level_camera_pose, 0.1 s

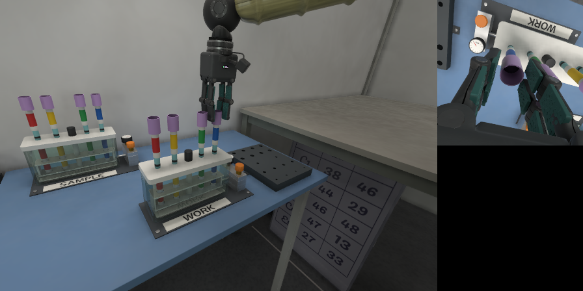R 0 133 528, -1 100 0, -82 -1 -58, 36. Camera 1244, 2 40 92, 100 -6 0
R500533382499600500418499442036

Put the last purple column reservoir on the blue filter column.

R500533382499600500418499442041
